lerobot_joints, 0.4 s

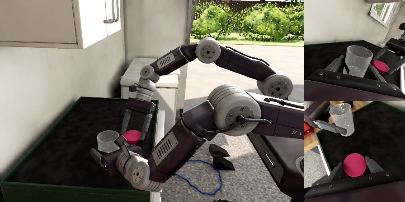R joints 8 59 66 44 54 -102, 604 -111 27, 22 54 -81, 92 -38 -1, 78. L joints 6 68 76 109 58 35, 671 36 60, 61 -75 -27, -78 -63 0, 79. Torso joints 734. Camera 485 643 515, 5 -91 -41, -100 -7 2
{"right_j1.pos": 7.6, "right_j2.pos": 59.3, "right_j3.pos": 65.7, "right_j4.pos": 44.3, "right_j5.pos": 54.0, "right_j6.pos": -101.6, "right_grip.pos": 71, "left_j1.pos": 5.6, "left_j2.pos": 68.3, "left_j3.pos": 76.0, "left_j4.pos": 109.0, "left_j5.pos": 58.4, "left_j6.pos": 35.1, "left_grip.pos": 72, "t1.pos": 733.6}

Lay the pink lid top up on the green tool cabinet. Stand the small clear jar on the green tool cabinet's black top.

{"right_j1.pos": 7.5, "right_j2.pos": 59.8, "right_j3.pos": 65.8, "right_j4.pos": 44.6, "right_j5.pos": 53.5, "right_j6.pos": -102.0, "right_grip.pos": 62, "left_j1.pos": 5.6, "left_j2.pos": 68.3, "left_j3.pos": 75.9, "left_j4.pos": 108.9, "left_j5.pos": 58.4, "left_j6.pos": 35.2, "left_grip.pos": 63, "t1.pos": 733.6}
